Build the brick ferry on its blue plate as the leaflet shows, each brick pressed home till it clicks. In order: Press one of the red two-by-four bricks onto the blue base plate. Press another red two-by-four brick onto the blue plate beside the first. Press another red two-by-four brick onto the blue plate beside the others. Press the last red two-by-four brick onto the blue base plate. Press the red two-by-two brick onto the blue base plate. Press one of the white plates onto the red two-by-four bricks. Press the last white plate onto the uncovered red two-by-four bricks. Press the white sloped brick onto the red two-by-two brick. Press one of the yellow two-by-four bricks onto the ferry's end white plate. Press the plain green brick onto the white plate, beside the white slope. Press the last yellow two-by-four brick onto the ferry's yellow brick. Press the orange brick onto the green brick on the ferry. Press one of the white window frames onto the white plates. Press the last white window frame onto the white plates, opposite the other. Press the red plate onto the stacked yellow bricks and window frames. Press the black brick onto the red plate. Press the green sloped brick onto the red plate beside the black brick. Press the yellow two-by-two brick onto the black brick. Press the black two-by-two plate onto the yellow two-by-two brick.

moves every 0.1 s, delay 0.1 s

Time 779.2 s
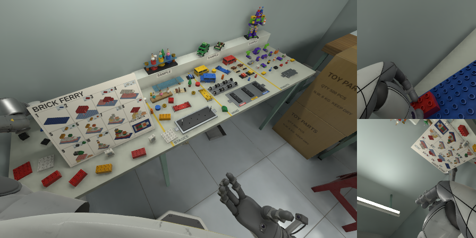C553 R540592267474405518425531558104t509490633i525612635m507613635r489613631e570620156 L324668379498600502533502406008t517467621i519434622m507451568r489454561e356566287

L501486498500502500500t499504500i499496500
L502478497500506500500t499508501i499491501m500501504r500501503
L505476493500514500500t499508501i499490501m500500506r500501506
L507479486499522500500i499492501m500500506
L509484480499526500500m500500506r500501506e499476500
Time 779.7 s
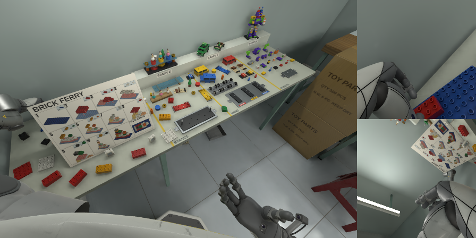C553 R540592267474405518425531558104t509490633i525612635m507613635r489613631e570620156 L325660377498600502519502402021t516475621i518424623m507452573r489455565e355554287

L511488476499528500500m500501505r500502504
L513493473499529500500m500501505r500502504
L514495473499529500500
L515496472499528499500
L515497470499528499500
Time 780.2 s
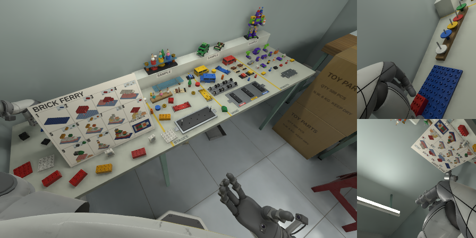C553 R540592267474405517425531558104t509490633i525612635m507613635r489613631e570620156 L330656366497600502472501404023t515476622i517422623m507453580r489457571e353549284

L515498469499529500500
L516498469499529500500
L517498468499529499500
L517498467499529499500
L517499466499528500500
